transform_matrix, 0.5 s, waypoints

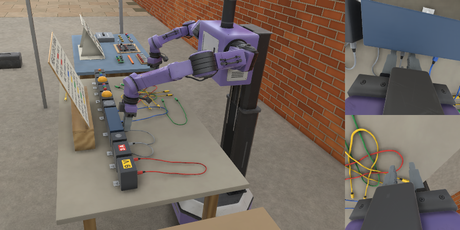R 326 -348 883, 0 0 -100, -73 -69 0, 30. L 581 187 859, 16 1 -99, 2 -100 0, 27. Base. Camera 744 1380 1569, -27 -84 -47, -96 28 5
right matrix: 0.688 -0.726 0.000 0.326 -0.726 -0.688 -0.002 -0.348 0.002 0.001 -1.000 0.883; gripper: 0.030
left matrix: 0.986 0.021 0.165 0.581 0.020 -1.000 0.008 0.187 0.165 -0.004 -0.986 0.859; gripper: 0.027
base: 0.000 0.000 0.000

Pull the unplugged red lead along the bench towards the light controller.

right matrix: 0.689 -0.725 0.001 0.325 -0.725 -0.689 -0.002 -0.348 0.002 0.000 -1.000 0.883
left matrix: 0.993 0.028 0.115 0.506 0.026 -1.000 0.011 0.296 0.116 -0.008 -0.993 0.908
